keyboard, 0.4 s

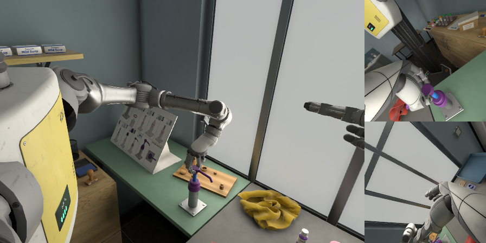R 281 147 376, -29 9 95, 89 41 23, 104, tips 9 -10 133, 25 112 135, 7 113 135, -11 113 131. L 75 543 758, 0 100 0, 72 0 69, 27, tips 15 -29 133, 26 -72 135, 6 -72 134, -11 -46 60. Base. Camera 1598, 2 41 91, 100 -4 0

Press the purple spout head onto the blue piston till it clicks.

R> w1 L> r5 thumb -3 29 10 index 4 -15 4 middle 0 -15 5
